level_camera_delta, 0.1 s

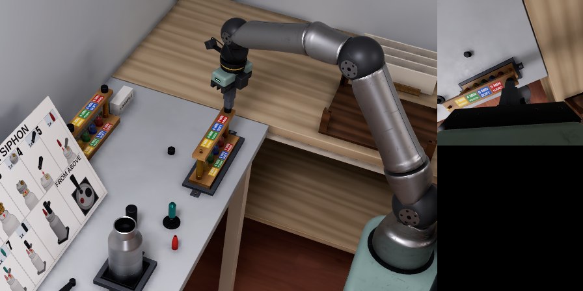R 119 1216 1532, 0 100 0, 67 0 74, 0. Camera 1354, 5 67 74, 100 -8 0

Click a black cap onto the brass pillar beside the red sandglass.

R500510500500500500501
